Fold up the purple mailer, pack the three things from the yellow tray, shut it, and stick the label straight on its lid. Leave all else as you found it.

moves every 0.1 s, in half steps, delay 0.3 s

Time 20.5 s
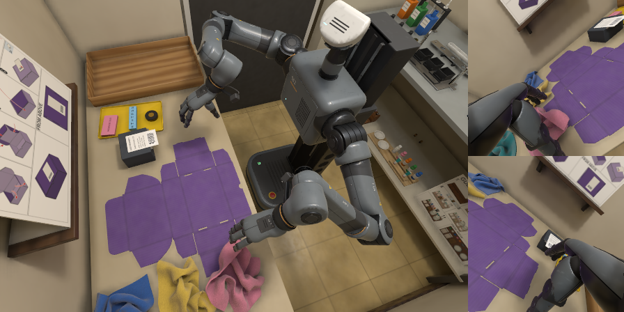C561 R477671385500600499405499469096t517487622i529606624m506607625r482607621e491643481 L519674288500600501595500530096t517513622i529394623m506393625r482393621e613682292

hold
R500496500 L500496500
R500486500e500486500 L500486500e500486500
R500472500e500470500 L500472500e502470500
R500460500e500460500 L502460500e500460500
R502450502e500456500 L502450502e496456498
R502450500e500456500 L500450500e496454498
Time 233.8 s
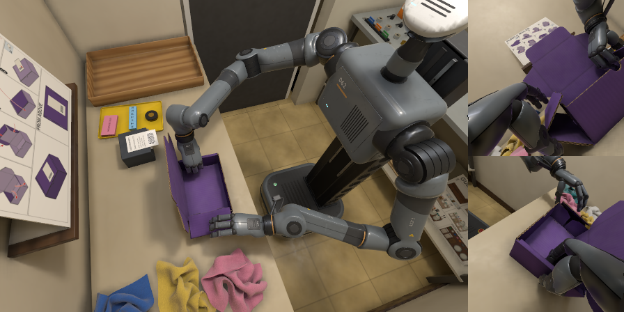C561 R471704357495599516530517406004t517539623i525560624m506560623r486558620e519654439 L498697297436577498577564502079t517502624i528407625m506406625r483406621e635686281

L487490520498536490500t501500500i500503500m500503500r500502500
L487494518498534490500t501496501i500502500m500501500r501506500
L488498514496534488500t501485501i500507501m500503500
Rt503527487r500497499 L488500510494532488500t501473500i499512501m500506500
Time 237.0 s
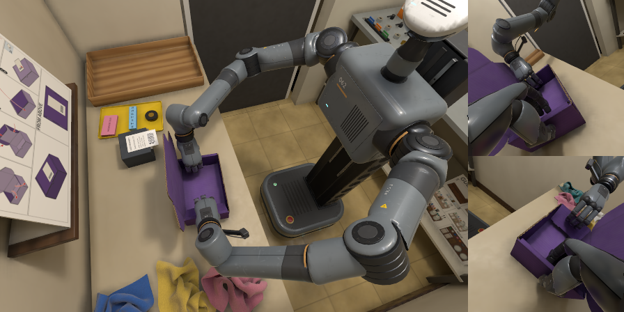C561 R471704357495598517529518406004t517538623i525559624m506559623r487557621e519653440 L488700307498600510528510404023t518471622i525436623m506428623r485425621e568612268

L500524502i499508498m500505500r501506500
L500528498t502479492i499510497m500504499r500505500
L496532494t503478492i499510497m500504499r500506498
L496530492r501507498
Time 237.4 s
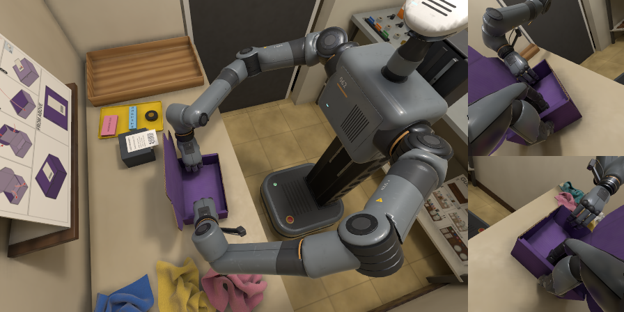C561 R471704358494598517529518406005t517538623i525559624m506558623r487556620e519653440 L487702306499600503526503404008t518465620i525442622m506438622r486435621e566612270

L498522496502500500500t504477491i499511496m500505499
Li499512496m500505499r500505498
hold
hold
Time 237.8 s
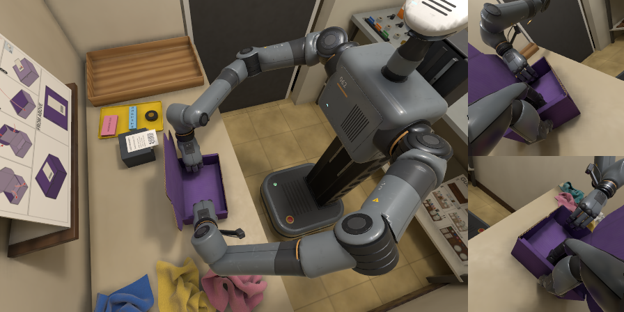C561 R471704358495598517529517406005t516538623i525559624m506558623r487556620e519653440 L486704305499600503526503403004t517462620i524443622m506440622r486439621e565614270

Lt503480492i499510496r500504499
Lt503483494i499508497m500503499r500503499
L498516498500500498500t502486495i499507497
L488516498498504498500t502488496i500506498m500502500
L476516497496508498500t502489497i500505499m500501500
L470514499496508498500r500502500
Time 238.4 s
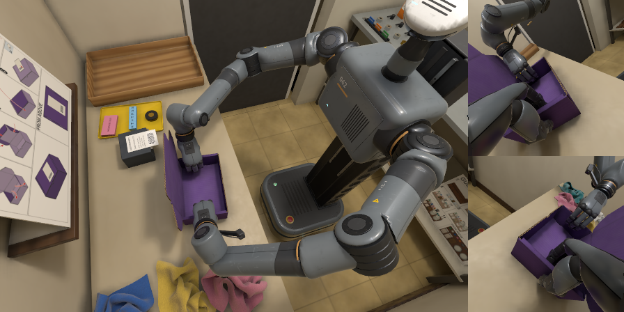C561 R471704358494598517529517406005t516538623i525559624m506559623r487556620e519653440 L486704305499600504526504403004t517463621i524443623m506441622r486439621e565615270

Rt502529486r500497499 L474510501496508500500t502484494i499507497m500502499
L484508502t502477490i499510495m500504498r500502499
Lt502476489r500503499
Rm500499500r500500501 Lt503474489i499512496m500506499
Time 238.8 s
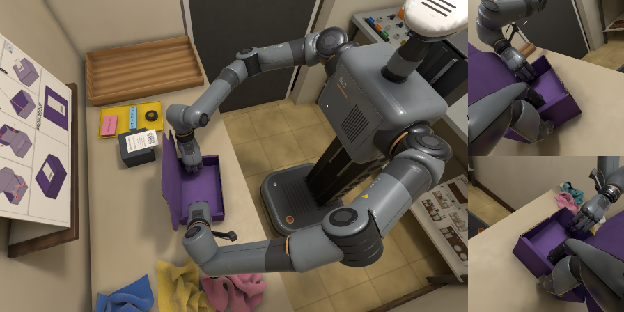C561 R471704357495598517529517406005t517538623i525559624m506558623r487555620e519653440 L482705304500600501520501402006t518464622i524444623m506441623r486440621e561617274

Lm500506498
Rr500501500 Li499512495
Rr500503500
R502502496500496498500 L502506506500498500500
R504502496500488498500r500498499 L516506510500490500500
R506500498500482500500 L530506513502484498500
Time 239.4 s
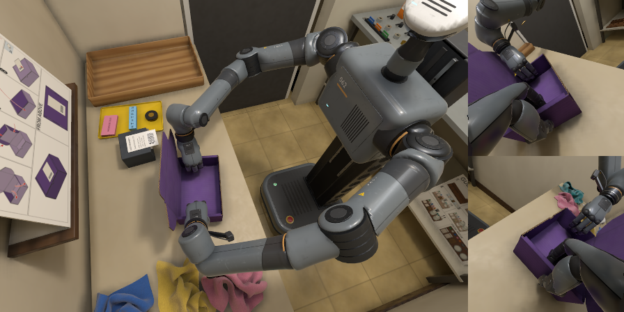C561 R471704357495598517529517406005t517538623i525560624m506558623r487554620e519653440 L481705304500600500519500402004t517464622i524445623m506442623r486440621e560618276

R510500498500480500500 L541504517502482498500
R510500496500478500500 L541504517500482500500
R508500496500478498500 L539504517502482500500
R508500496500482498500 L537502517502482500500t502481493i499508497m500504499r500502499
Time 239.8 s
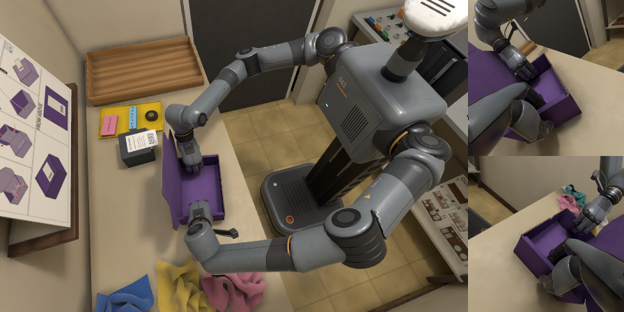C561 R471704358494598516534517408005t517538623i525560624m506558623r487554620e519653439 L484705305500600500525500403004t517464622i524445623m506442623r486439621e563615273

R506500496500488500500 L522502511t501494498i500502499m500501499r500501500
Lt500501500i500499500m500499500r500499500
Lt500501500i500499500m500498500r500498500
Rt501529486i499482492m500501500 Lt500501500i500498500m500498500r500497500
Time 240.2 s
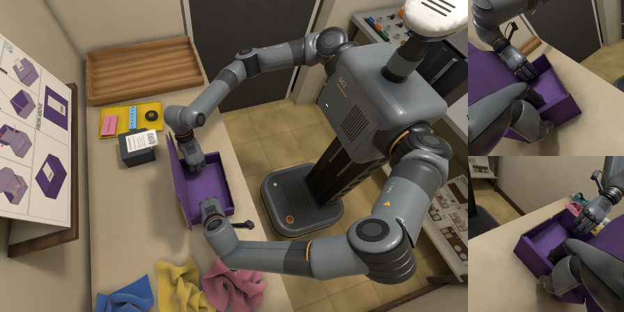C561 R472704358492598515546517413005t517538623i525560624m506558623r487554619e518652438 L492705307500600499538499407004t517464622i524445623m506442623r486440621e570609267

Lt500500499i500497500m500497500r500497500
L500502502t500504500i501493501m500494501r499494500
Lt500505500i501492501m500494501
Lt500505501i501493501m500495501
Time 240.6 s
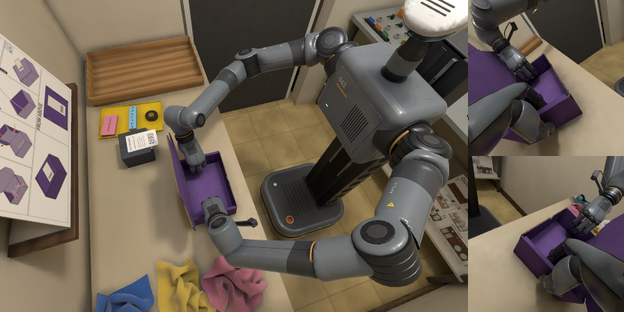C561 R472704358491598515548517414005t517538623i525560624m506558623r487554619e518652438 L493705308500600499539499408010t517468622i524443623m506440623r486438621e571609266

Rt501527487m500498500r500497499 Lt500504501
Lt500501501i500497501
hold
hold
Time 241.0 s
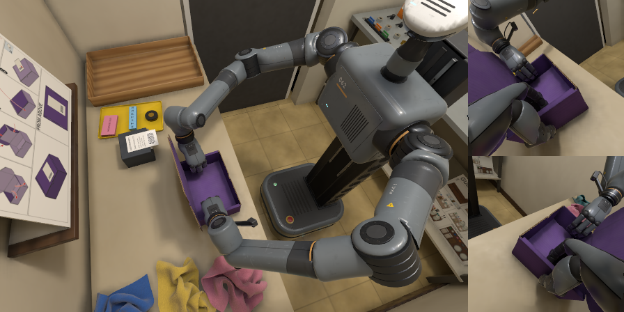C561 R472704357491599515548517414005t516539623i525560624m506560623r487555620e518652437 L493705308500600500539500408023t517474623i525435624m506434624r486432621e571609266

hold
L498500498
L490500496498504498500
L484500494494510498500
L480502495494512498500m500499501
L480502495494510498500
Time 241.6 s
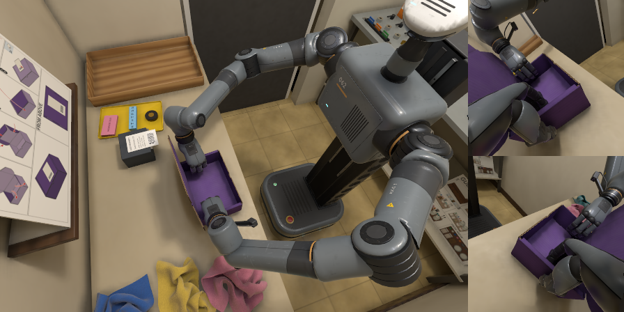C561 R473704357491599515549517414005t516539623i525560624m506559624r487556620e518652437 L493705308500600500538500408026t517475624i525432625m506433624r486432621e570609267

R500502500 L490500496496506498500
hold
hold
L498500500t500496500i500504500m500504500r500504500
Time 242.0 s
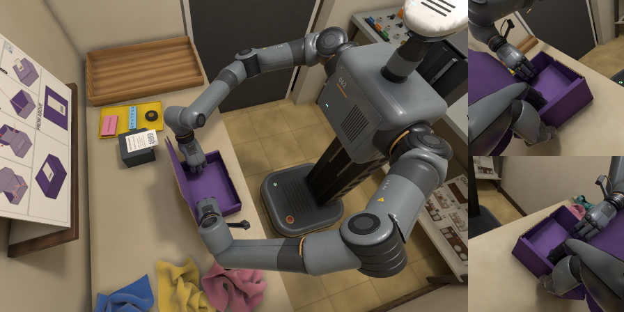C561 R473704357491599515548517414005t516539623i525560624m506559624r487556620e518652437 L489706307501600495532495405027t517475624i525432625m506432625r486432621e566610270

Lt500494500i500505500m500506500r500505500
Li499506500m500506500r500505500
Lt500499500i500501500m500501500r501506500
Lt501492498i500504499m500501499
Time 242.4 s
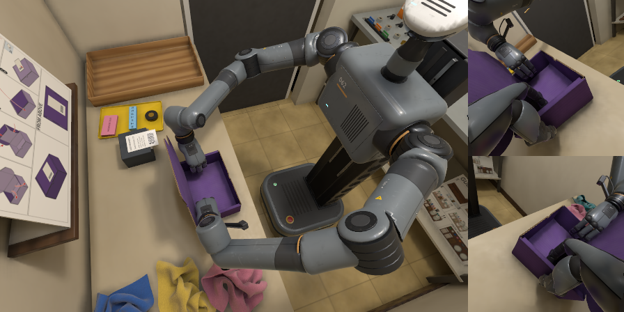C561 R472704357491599515548517414005t516539623i525560624m506559624r487555620e518652437 L488706306501600495531495405023t517473624i525434625m506434625r486434621e565610271

Lt502481494i499509497m500504498
Lt503472489i499514494m500507496
Lt503474489m500506497r500501500
Lt503479492i499508497m500504499r500503500
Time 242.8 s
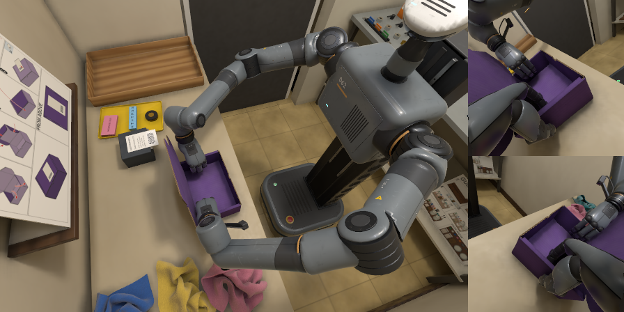C561 R472704357491599515548517414005t516539623i525560624m506559624r487555620e518652437 L488706306501600495531494405015t517470623i525439624m506438624r486440621e565610271

Li499510497
hold
Lt503482493i499508497
Lt502486495i500505498m500501500
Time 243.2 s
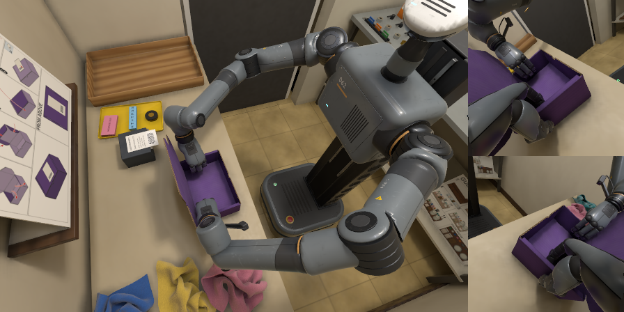C561 R472704358491598515548517414005t516538623i525560624m506559624r487555620e518652438 L488706306501600494531494405005t517464622i524444623m506443622r487443621e566610271

Lt502490497i500503499m500499500
Rr500496498 Lt502492498i500501500
Lt501494499i500501500m500499501
Lt501495499m500498501
Rt501520492i499487496m500499500r500497499 Lt501496499i500500499
Rt500506498i500496499m500499500r500499500 Lt501497499i500499500
Rt500499500i500501500m500501500r500501500 Lt501497499
Rt500499500m500502500r500502500 Lt501494498
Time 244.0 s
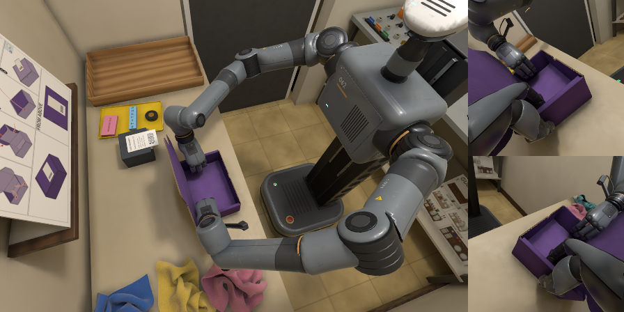C561 R472704358491598515548517414005t516538623i525560624m506559624r487555620e518652438 L488706306501600495531495405008t517466623i524443624m506441624r487444621e566610271

Rt500499500i500502500m500503500r500503500 Lt501491497i500502499m500501499
Rt500499499i500503500m500503500r500503500 Lt501491497i500503499m500501500
Rt500494499i501507500m500506500r499508501 Lt501490497i500504499m500501500
Rt500489499i501510500m500509500r499510501 Lt502488496i500505499m500502500
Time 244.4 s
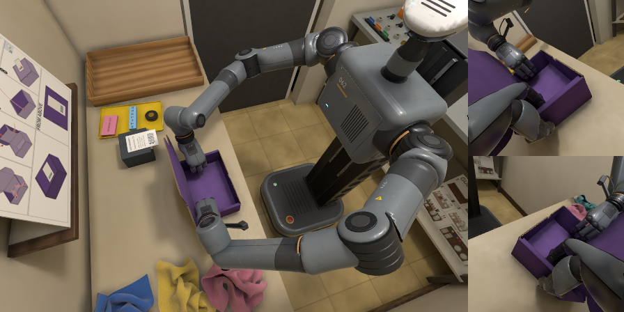C561 R472704358491598515549517414011t516534624i525561624m506561624r487557620e518652437 L488706306501600495531495405008t517466623i525442623m506441623r487444621e565610271

Rt500488500i501507501m500507501r499510501
Rt501493501i500502501r499507500 Lt501489497i499507498m500503499r500503499
Rt501499500 Lt501491497i500506498m500502499
Rt500502500i500499500 Lt501492498i500504499
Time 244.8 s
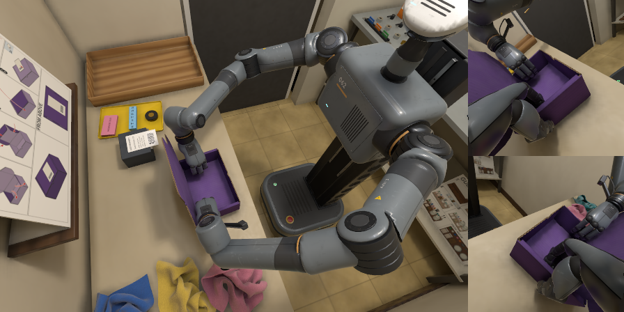C561 R473704357491598515549517414027t516526623i526570624m506568624r486566621e518652437 L488706307501600495531495405006t517464622i525442624m506442624r487443621e565610271

Rt500502500 Lt501494499i500503499m500501500
Lt501496499i500502499m500500501r500502499
Ri500501500 Lt501497499
Lt501499500i500501500m500499500r500501500
R500492500 Lt501500500i500500501
R500464500
R502438502498502498500t500497500i500502500m500503500r500503500 Lt500501500
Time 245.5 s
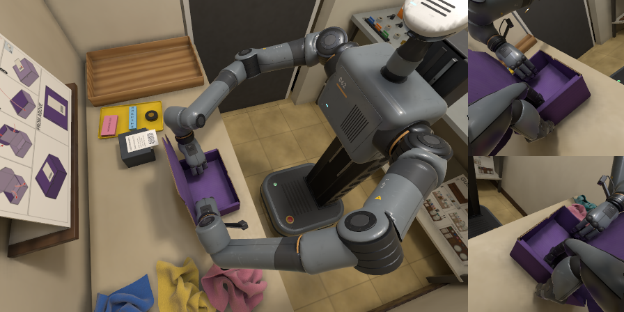C561 R472704357491598515549517414031t517523623i526570625m506570625r485571620e518652437 L488706307501600495531495405007t517465623i525442624m506442624r487444621e565610271

R508438510492508494500 Lt499500500
R512450516484514492500
R513458522480518491500 Lt500499500
R518462515480518491500t500501500i500499500r500497500
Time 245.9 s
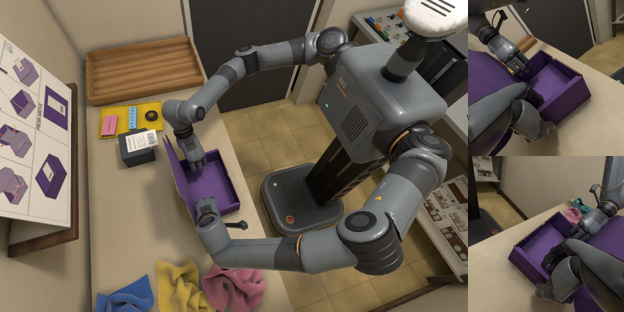C561 R473695358492599514548516413034t517522623i526572625m506572625r485572621e518650438 L488706306501600495531495405009t517467623i525441625m506441624r487444621e565610271

R539470481484512492500t500506499i500496499m500498499
R558478446490504494500t500503500i500498500m500498500r500499500e504506504
R566480434492500496500t500507499i500496499r500499500 Lt500499500
R566480430492500496500t501512497i499493498m500496499
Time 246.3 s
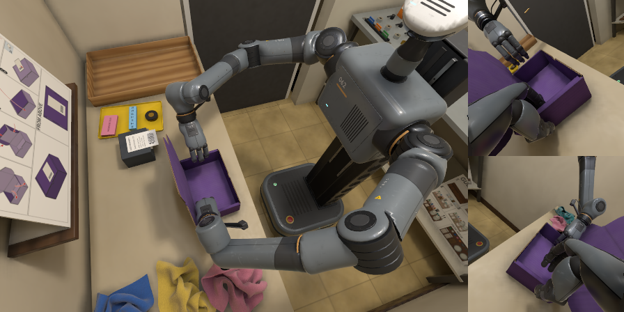C561 R477686360499600500537500407035t517521623i526572625m506573625r485572621e521651449 L488706307501600495531495405010t517467623i525441625m506441624r487444621e565610271

R560488428492500496500t500498501i500501500m500499500
R552494424492500496500
R542504419492500496500
R533514413490500496500 Li500499500
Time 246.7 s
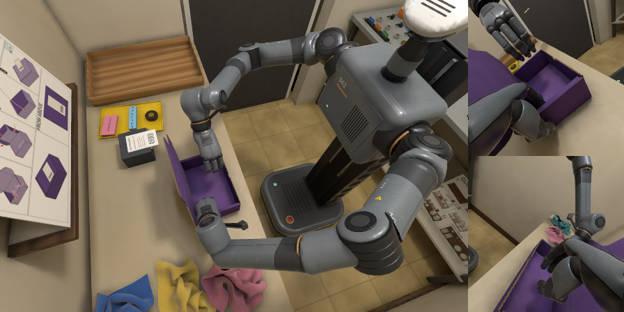C561 R492682345503600493536493407020t517531622i525566623m506569624r485571620e521652447 L488706306501600495531495405010t517467624i525441625m506441624r487444621e565610271

R531516411490500498500t500499500
R526514421492500498500
R515508454
R506502486
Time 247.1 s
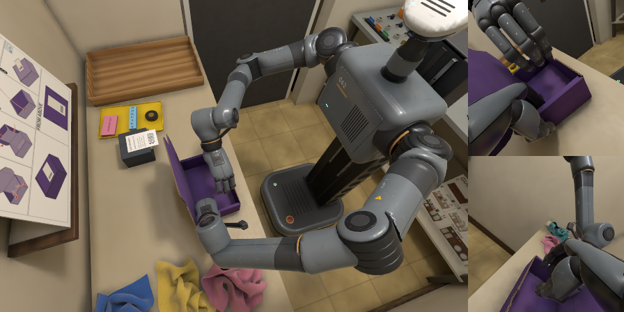C561 R501683327506599487536486408031t517523624i526570624m506570624r485571620e520656437 L488706306501600495531495405010t517467624i525441625m506441624r487444621e565610271

hold
R498500502498500500500
hold
R500500500
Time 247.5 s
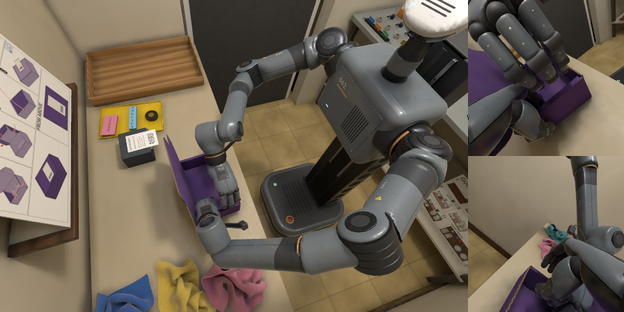C561 R504684318506599484536483408031t517523624i526570624m506570624r485571620e520658429 L488706306501600495531495405010t517467624i525441625m506441624r487444621e565610271

R500502502
R500516506
R500530506
R500530504
R500526502
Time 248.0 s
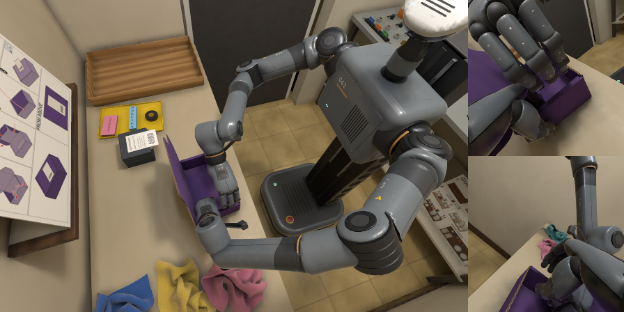C561 R504684318506598484536483408031t517523624i526570624m506570624r485571620e520658429 L488706306501600495531495405010t517467624i525441625m506441624r487444621e565610271

R500522500
R500520500
hold
hold
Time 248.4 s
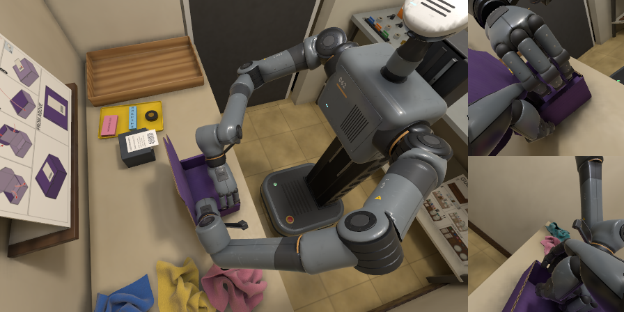C561 R504691319507598484536483408031t517523624i526570624m506570624r485571620e522661430 L488706306501600495531495405010t517467624i525441625m506441624r487444621e565610271

R502502500m500502501
R504492500
R504484498500502500500
R504484494
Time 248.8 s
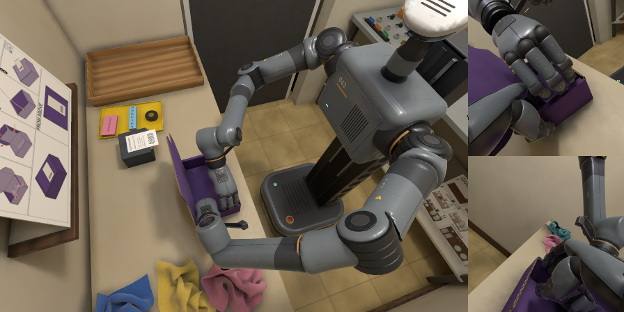C561 R504693319506598483536482408031t517523624i526570624m506569624r485571620e522662430 L488706306501600495531495405011t516468624i525441625m506441624r487444621e565610271

R504492492
R502502494
R500508498
R502512500
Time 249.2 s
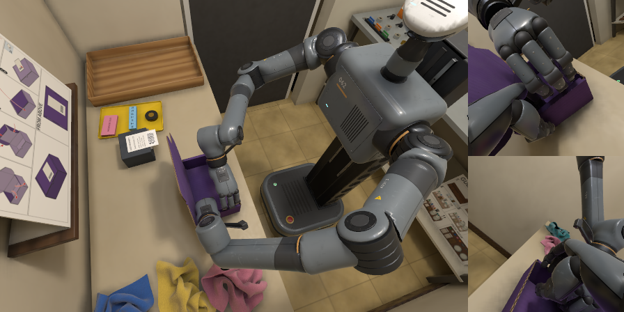C561 R505691319506598483535482408031t517523624i526570624m506571625r485571620e522661430 L488706306501600495531495405011t516468624i525441625m506441624r487444621e565610271

R502516500
R502522500
R500528502m500500499
R500528502504500500500i500501501
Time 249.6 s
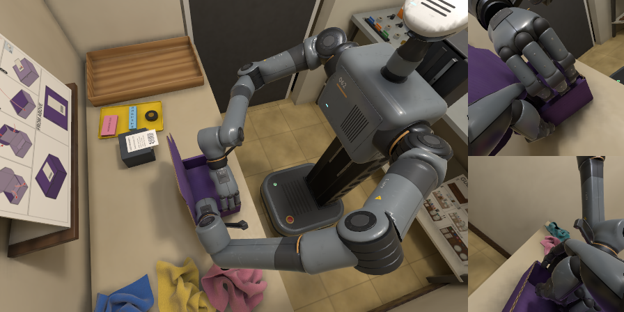C561 R505691318506598483535482408031t517523624i526570624m506571625r485571620e522661429 L488706306501600495531495405011t516468624i525441625m506441624r487444621e565610271

hold
Rm500500501
hold
Ri500502502
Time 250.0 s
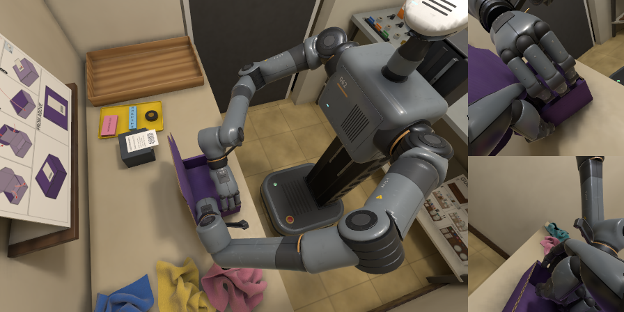C561 R505692318506598481535480408031t517523624i526570624m506570624r485571620e522662429 L489705307501600495531495405011t516468624i525441625m506441624r487444621e565611271

R500528500
R500530500
R500534502i500503501
R500538500
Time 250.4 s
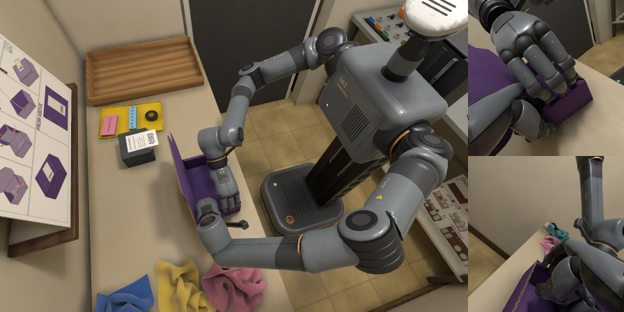C561 R505692318507598481534480408031t517523624i526570624m506570625r485571620e522662429 L489705307501600495531495405011t516468624i525441625m506441624r487444621e565611271

hold
hold
R500534502
R500520502i500503502 Lt501499500i500499500m500499501r500499500
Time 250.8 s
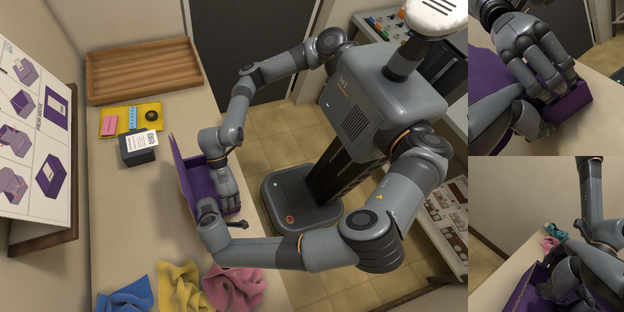C561 R505692317507598480534479408031t517523624i526570624m506570625r485571620e523662429 L489705307501600495531495405011t516468624i525441625m506441624r487444621e565611271

R500502502 Lt501503500i501495500m500494501r499493500
R500486500i500503501e490482500 Lt500507499i501490500m500490500r499487500
R500468504i500502500 Lt500508500i501490500m500490500
R493452534i500499499 Lt500506500r499492500
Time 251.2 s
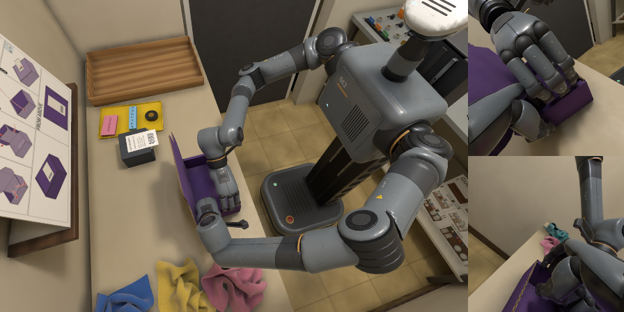C561 R505691318507598481534480408031t517523624i526571625m506570625r485571620e523662430 L489705307501600495531495405012t517469624i525440625m506440625r487444621e565611271

R486448566500502500500i500498499 L504492502
R480460573500512500500i500498499 L514460504e520480485
R478474567502522500500 L526428505502498500500t500499500i500501500m500501500r500501500e543464471
R476484563504530500500 L540418495514494504500r500501500
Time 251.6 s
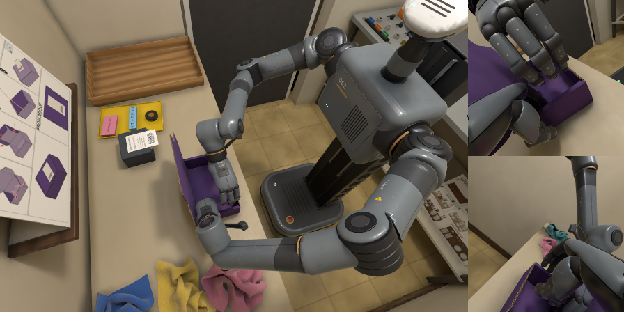C561 R504684323506598483534482408032t517523624i526572625m506570625r485571620e521659432 L489705306502600495531495405030t517476624i526429625m506430625r485431621e565610271

R474488563502534500500 L548428487524488507500
R472492563502534500500 L538456485524480503500i500501500
R470494563502534500500 L522480485518472497500
R468494565502534500500 L514492486516468494500
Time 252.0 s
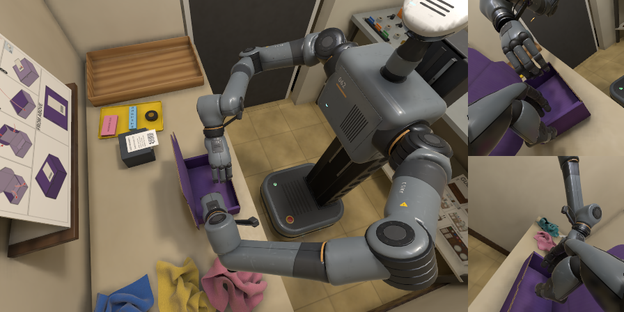C561 R498678338503599484517483403031t517523624i526571625m506570625r485571620e523657447 L495691307499600502534502406029t517476624i526430625m506430625r485431621e574604265

R468492565502534500500 L512494486516466494500
R470490563504534500500 L516494484514468494500
R470492565504534500500 L517494481514468494500
R466494567502534500500 L515494482514468496500
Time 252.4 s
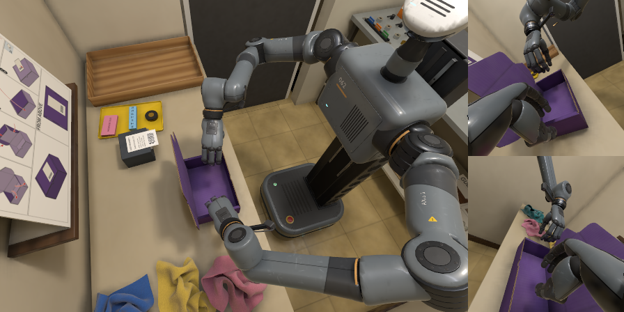C561 R491677352499599484491484402031t517523624i526571625m506570625r485571620e528656460 L500686304499599515554513417029t517476624i526431625m506430625r485431621e587603258

R464496571500534500500 L513494482514468496500
R460496575500534500500 L514494484514468494500
R458496577502534500500 L514494484514468494500
R458498577502534500500 L516494484514468496500
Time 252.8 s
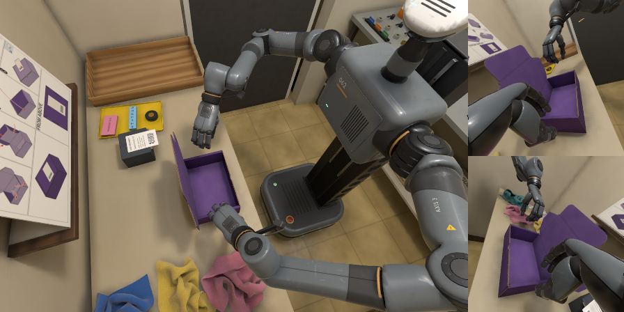C561 R483675369495599487462485409031t517523624i526571625m506570625r485571620e537652473 L503684300497596526575519437029t517476624i526431625m506430625r485431621e598604253

R456498577500534500500 L515494482514468496500
R456498577500534502500 L515494482514468494500
R458498577502534500500 L516494484514468494500
R458498577502534500500 L516494486514468496500
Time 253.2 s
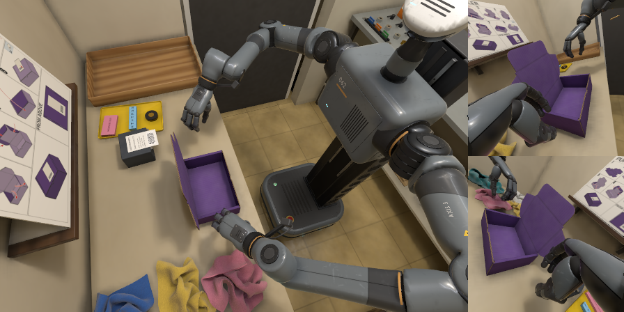C561 R474674384492599488442486420031t517523624i526571625m506570625r485571620e542650480 L506683297494594534588521457029t517476624i526431625m506430625r485431621e605604252

R460498571502532502500 L514494486512470496500
R475498543500520500500 L508496490508482498500
R492500514
hold
